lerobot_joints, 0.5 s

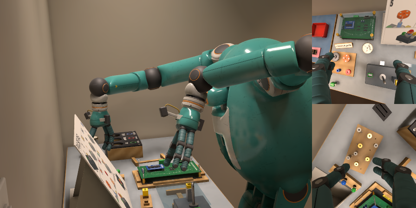R joints 73 47 -56 81 -107 93 4, 547 -204 94, 5 -2 -100, -74 -67 -2, 51, tips 0 -40 146, 12 27 147, -12 28 147. L joints -1 108 8 133 -108 70 -37, 382 422 202, 43 23 -87, 6 -97 -23, 126, tips 0 75 145, 12 -74 147, -12 -74 147. Torso joints 480. Base. Camera 605 1688 600, -14 -97 -18, -99 16 -7
{"right_j1.pos": 73.0, "right_j2.pos": 46.7, "right_j3.pos": -55.6, "right_j4.pos": 80.8, "right_j5.pos": -106.8, "right_j6.pos": 92.6, "right_j7.pos": 3.6, "right_grip.pos": 40, "right_thumb_x.pos": 0.0, "right_thumb_y.pos": -40.4, "right_thumb_z.pos": 145.5, "right_index_x.pos": 11.5, "right_index_y.pos": 26.7, "right_index_z.pos": 146.5, "right_middle_x.pos": -11.5, "right_middle_y.pos": 28.3, "right_middle_z.pos": 146.8, "left_j1.pos": -0.8, "left_j2.pos": 107.8, "left_j3.pos": 7.5, "left_j4.pos": 133.0, "left_j5.pos": -108.4, "left_j6.pos": 69.6, "left_j7.pos": -36.6, "left_grip.pos": 100, "left_thumb_x.pos": 0.0, "left_thumb_y.pos": 75.1, "left_thumb_z.pos": 145.4, "left_index_x.pos": 11.5, "left_index_y.pos": -74.1, "left_index_z.pos": 146.5, "left_middle_x.pos": -11.5, "left_middle_y.pos": -74.1, "left_middle_z.pos": 146.5, "t1.pos": 479.7, "forward.pos": 0.0, "left.pos": 0.0, "turn_left.pos": 0.0}

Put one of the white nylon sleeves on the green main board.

{"right_j1.pos": 79.2, "right_j2.pos": 36.2, "right_j3.pos": -58.0, "right_j4.pos": 46.1, "right_j5.pos": -107.6, "right_j6.pos": 91.3, "right_j7.pos": -0.2, "right_grip.pos": 15, "right_thumb_x.pos": 0.0, "right_thumb_y.pos": -17.9, "right_thumb_z.pos": 145.6, "right_index_x.pos": 11.5, "right_index_y.pos": 16.7, "right_index_z.pos": 146.6, "right_middle_x.pos": -11.5, "right_middle_y.pos": 16.7, "right_middle_z.pos": 146.8, "left_j1.pos": -0.8, "left_j2.pos": 107.6, "left_j3.pos": 7.7, "left_j4.pos": 133.0, "left_j5.pos": -108.4, "left_j6.pos": 69.7, "left_j7.pos": -36.7, "left_grip.pos": 100, "left_thumb_x.pos": 0.0, "left_thumb_y.pos": 75.2, "left_thumb_z.pos": 145.4, "left_index_x.pos": 11.5, "left_index_y.pos": -74.1, "left_index_z.pos": 146.5, "left_middle_x.pos": -11.5, "left_middle_y.pos": -74.1, "left_middle_z.pos": 146.5, "t1.pos": 479.7, "forward.pos": 0.1, "left.pos": 0.0, "turn_left.pos": 0.0}
